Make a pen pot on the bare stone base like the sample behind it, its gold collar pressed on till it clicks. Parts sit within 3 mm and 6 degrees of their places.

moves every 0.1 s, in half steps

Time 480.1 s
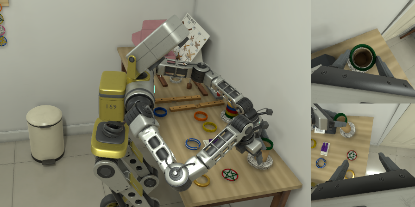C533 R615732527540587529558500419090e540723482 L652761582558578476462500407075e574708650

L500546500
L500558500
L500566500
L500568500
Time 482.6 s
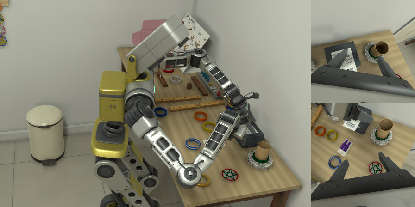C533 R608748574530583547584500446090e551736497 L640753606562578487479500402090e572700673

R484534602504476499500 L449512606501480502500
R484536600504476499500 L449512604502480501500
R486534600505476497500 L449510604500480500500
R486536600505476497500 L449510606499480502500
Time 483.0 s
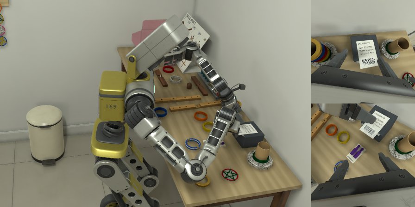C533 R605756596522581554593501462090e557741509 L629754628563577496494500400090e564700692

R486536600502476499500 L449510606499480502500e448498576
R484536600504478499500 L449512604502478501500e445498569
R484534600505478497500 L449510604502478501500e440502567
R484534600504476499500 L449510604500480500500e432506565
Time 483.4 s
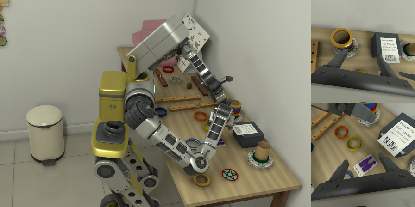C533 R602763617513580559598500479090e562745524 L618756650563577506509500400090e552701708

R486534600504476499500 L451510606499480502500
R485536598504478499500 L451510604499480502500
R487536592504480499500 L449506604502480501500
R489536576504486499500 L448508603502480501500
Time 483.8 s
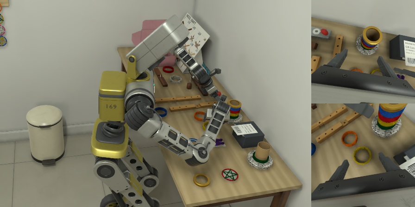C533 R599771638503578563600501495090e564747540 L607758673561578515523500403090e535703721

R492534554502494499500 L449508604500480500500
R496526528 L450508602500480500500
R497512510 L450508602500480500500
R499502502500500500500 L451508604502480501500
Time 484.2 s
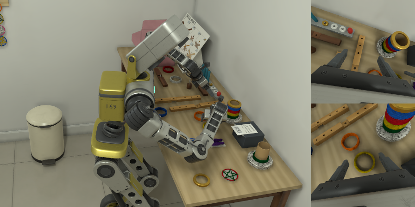C533 R598776643502578563600500496090e563748546 L597760695559578523537500407090e514706728

L451506604500480500500
L449506604500480500500
L449508604499480502500e411510496
L449508604499480502500e417514491
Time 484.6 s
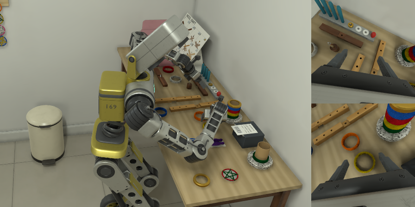C533 R598776643502578563600500496090e563748546 L587761714555578530549500413090e494707730

L449508604500480500500e424516487
L449508604502480501500
L449508604502478501500
L449508604500478500500
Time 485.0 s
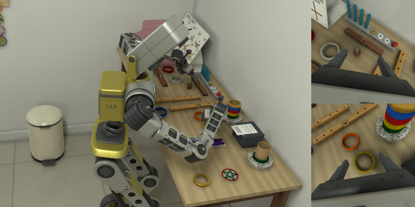C533 R598776643502578563600500496090e563748546 L575763739549578539563500422090e479710727

L449508604500480500500
L450506602500480500500e464506487
L450506602500480500500e472506489
L449508604500480500500e480502492
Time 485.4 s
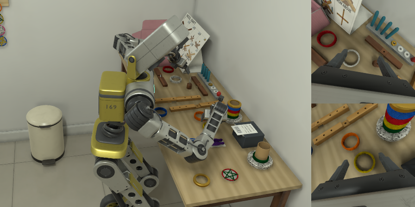C533 R598776643502578563600500496090e563748546 L565765761543578546574499432090e471710724

L449508604502480501500e487504494
Re495504503 L452508602502480501500
L450508602500480500500
L451516600500482500500
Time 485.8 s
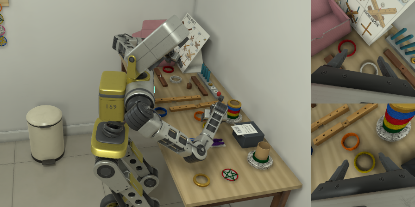C533 R598776643502578563600500496090e563749546 L554766783536578551583499444090e470711724

L455528593502488501500
L466540571502494501500
L479546542
L490536518
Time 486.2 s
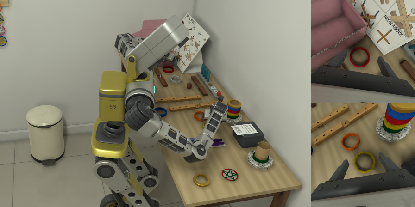C533 R598776643502578563600500496090e563749546 L548774795533578553585500447090e474711725

L498518506
L500504500500498500500
hold
hold
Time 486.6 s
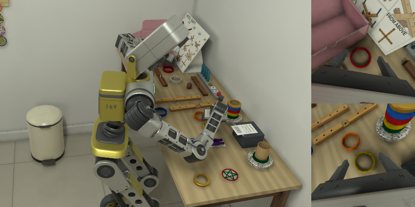C533 R598776643502578563600500496090e563749546 L547776796533578554585500448090e475711725

hold
R498522501
R496542501
R498548501
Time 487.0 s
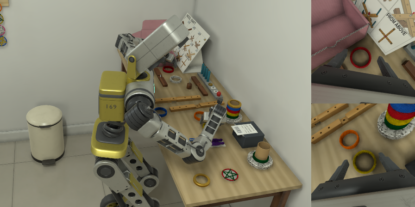C533 R597781643502578563600500496090e562750546 L547776796533578554585500448090e475711725

R500538500
R500522500
hold
R500502500
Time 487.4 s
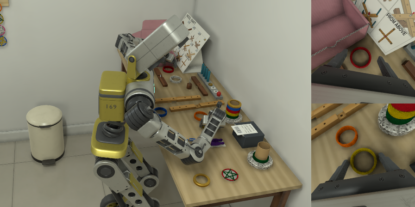C533 R597785643502578563600500496090e560752546 L547776796533578554585500448090e475711725

hold
hold
hold
R500498500500500500482
hold
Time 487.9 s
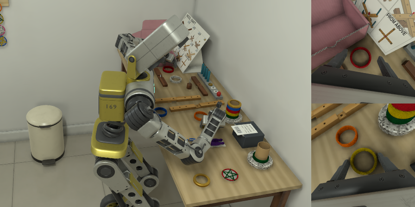C533 R597785643502578563600500496075e560752546 L547776796533578554585500448090e475711725

hold
hold
R500486500
R501458498500502500494
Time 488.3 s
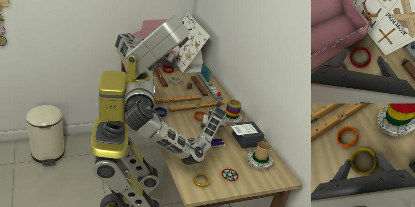C533 R597783643502578563600500496076e561752546 L547776796533578554585500448090e475711725

R508438480500510500500
R518432449500520500500
R529438419500528500500
R532452401500532500500
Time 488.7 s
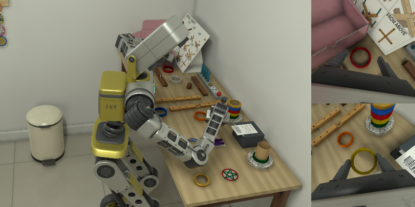C533 R602770631513578562598500480075e563748538 L547776796533578554585500448090e475711725

R538464397500534500500e487500427
R542470396499534502500
R551470401499532502500
R562468406500532500500
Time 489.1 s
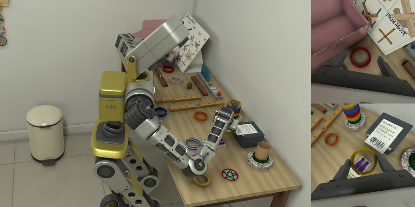C533 R612763609527578557590501457075e560747523 L547776796533578554585500448090e475711725

R574466414500534500500
R584468423500534500500
R592468432498534499500
R599468442498534499500
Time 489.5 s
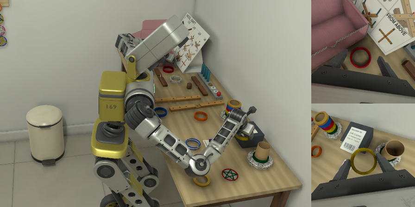C533 R630756593540578548577501436075e562742517 L547776796533578554585500448090e475711725

R603470450500532500500
R604478452501532498500
R588496460501526498500
R559516472499514498500
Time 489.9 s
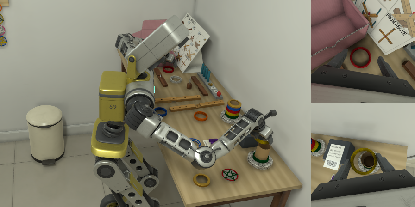C533 R649753584549578540562501422075e567735522 L547776796533578554585500448090e475711725

R531522487498506499500
R512514495
R502504501500500500500
hold
hold
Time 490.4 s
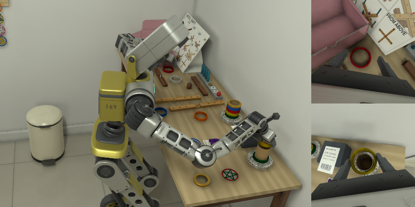C533 R652755583549578539561500421075e568734523 L547776796533578554585500448090e475711725

hold
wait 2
R498516499 L500520506
R498530499 L499540510
R499540502 L500546506e521506506
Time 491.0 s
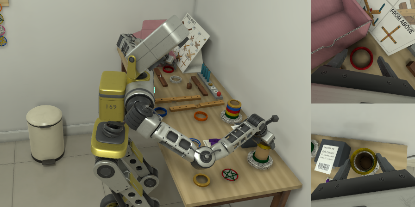C533 R652760583549578539561500421075e567736523 L547781797533578554585500448090e477711726

R500542500 L499538502e515510505
R500556500 L500520500
R500566500 L498508499
R499560502
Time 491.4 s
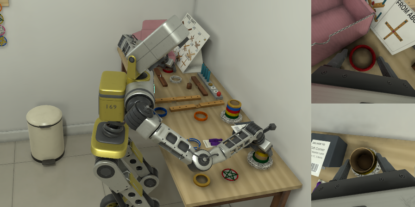C533 R652772583549578539561501421075e565741523 L547785797533578554585500448090e479712727

R500544500
R500524500 L500500500
hold
hold
R500502500500500500515 L500500500500500500482
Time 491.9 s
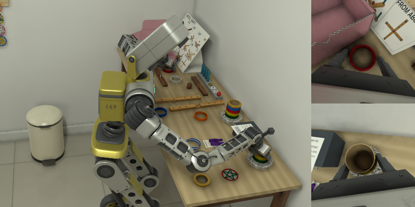C533 R652776583549578539561500421075e564743524 L547785797533578554585500448090e479712727

hold
hold
hold
R500484500 L500486500
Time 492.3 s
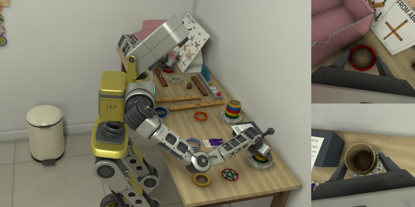C533 R652776583549578539561500421090e564743524 L547785797533578554585500448076e479712727

R500458500 L501460498500502500494
R500426500 L504432495500506500500
R500404500e517466499 L505408489500512500500
R482402490e507472483 L510396482500516500500
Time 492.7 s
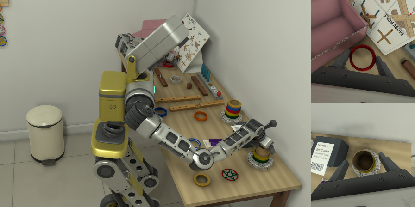C533 R652762583549578539561500421090e566738523 L548772796535578552583500444076e474711725

R450418472e489486455 L515394471500518500500
R424440454500502500500e470502432 L525410451500518500500
R411458448 L537434428500518500500
R409466443499502502500 L544462411500518500500e487502494
